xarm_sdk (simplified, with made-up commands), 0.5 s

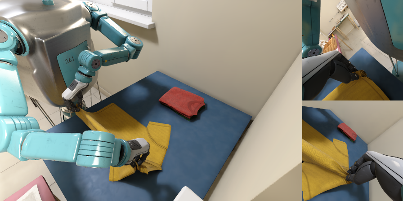R 593 -307 112, 0 0 -100, 52 85 0, 1, tips 15 35 125, 21 49 125, 7 52 126. L 246 -170 112, 0 0 -100, 39 92 0, 0, tips 14 -37 125, 21 -50 126, 5 -49 125. Base. Camera 711 -536 598, -24 72 -65, 94 34 3
right.set_servo_cartesian([593.4, -307.2, 112.1, -179.9, 0.0, 148.7])
right.set_gripper_position(7)
right.move_thumb(15.2, 34.7, 125.2)
right.move_index(21.1, 49.3, 125.3)
right.move_middle(6.8, 51.5, 125.7)
left.set_servo_cartesian([245.5, -170.4, 112.1, -180.0, 0.2, 157.1])
left.set_gripper_position(0)
left.move_thumb(14.1, -36.9, 125.0)
left.move_index(21.1, -50.3, 125.6)
left.move_middle(5.1, -49.3, 125.1)
base.move(0.0, 0.0, 0.0)

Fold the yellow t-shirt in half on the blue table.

right.set_servo_cartesian([594.0, -305.3, 131.2, -179.9, 0.0, 149.0])
right.set_gripper_position(0)
right.move_thumb(19.3, 73.3, 106.2)
right.move_index(18.3, 25.5, 112.4)
right.move_middle(5.1, 39.6, 118.8)
left.set_servo_cartesian([245.5, -168.1, 131.6, -179.9, 0.1, 157.1])
left.move_thumb(19.5, -74.7, 105.4)
left.move_index(18.5, -25.7, 112.7)
left.move_middle(4.9, -37.8, 118.1)
